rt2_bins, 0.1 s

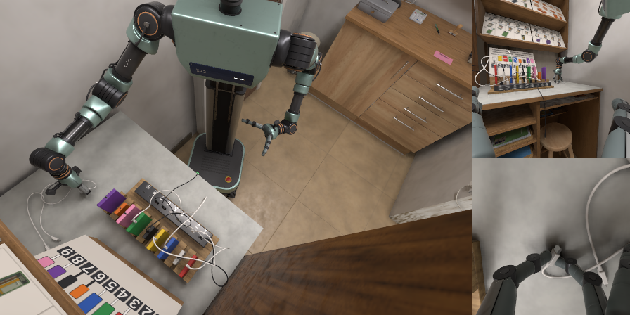R 546 -478 878, 13 9 -99, -33 -93 -13, 48, tips 0 -8 141, 12 104 128, -12 10 145. L 165 170 947, 56 -80 20, -81 -58 -5, 126, tips 0 96 132, 12 -103 128, -12 -103 128. Base. Camera 733 78 1848, -44 4 -90, -16 98 12

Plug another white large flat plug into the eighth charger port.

0 128 128 128 128 128 128 187 128 128 129 128 128 128 128 126 128 128 128 128 128 128 128 0 128 128 128 128 128 128 128 128 128 128 128 128
